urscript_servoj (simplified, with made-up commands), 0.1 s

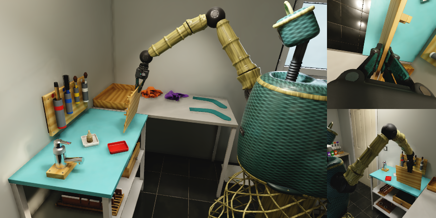R joints 149 24 -3 96 -24 -41 -87, 794 -457 268, 21 -1 -98, 98 -6 21, 8. Torso joints 621. Base. Camera 562 898 731, 3 -91 -40, -100 -6 7
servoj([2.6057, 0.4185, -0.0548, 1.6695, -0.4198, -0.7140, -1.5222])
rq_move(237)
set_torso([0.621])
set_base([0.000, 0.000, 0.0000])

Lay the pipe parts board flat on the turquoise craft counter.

servoj([2.6435, 0.4243, -0.0980, 1.7938, -0.4645, -0.4362, -1.4866])
rq_move(255)
set_base([0.000, 0.000, -0.0001])
